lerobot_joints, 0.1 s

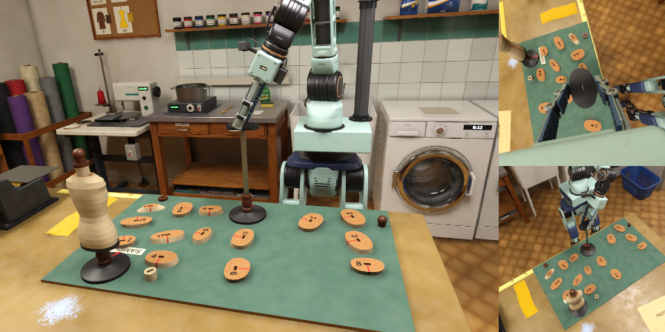R joints 14 8 6 108 -32 63 96, 436 -198 302, -1 -47 -88, -100 1 0, 58. Torso joints 428. Base. Camera 1316 48 517, -90 -24 -36, -24 97 -5
{"j1.pos": 14.5, "j2.pos": 8.0, "j3.pos": 5.7, "j4.pos": 108.3, "j5.pos": -32.1, "j6.pos": 63.4, "j7.pos": 96.2, "grip.pos": 42, "t1.pos": 427.5, "forward.pos": 0.0, "left.pos": 0.0, "turn_left.pos": 0.0}

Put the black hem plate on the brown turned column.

{"j1.pos": 14.3, "j2.pos": 9.1, "j3.pos": 5.5, "j4.pos": 109.8, "j5.pos": -32.9, "j6.pos": 61.2, "j7.pos": 97.8, "grip.pos": 36, "t1.pos": 427.5, "forward.pos": -0.1, "left.pos": 0.1, "turn_left.pos": 0.0}
